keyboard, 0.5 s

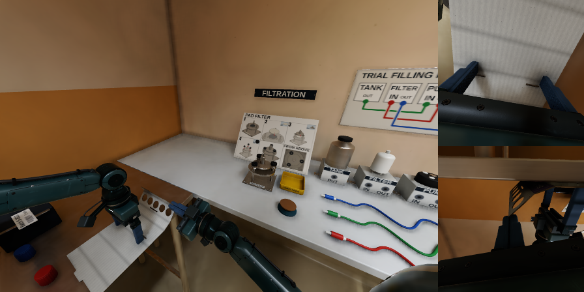R -158 399 377, -86 0 51, -49 26 -83, 1. L -297 446 324, -1 100 -2, -86 0 51, 110. Base. Camera 460, 0 41 91, 100 0 0

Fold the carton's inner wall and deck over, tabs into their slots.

R> a14 r9 s23 i36 l21 x1 L> a1
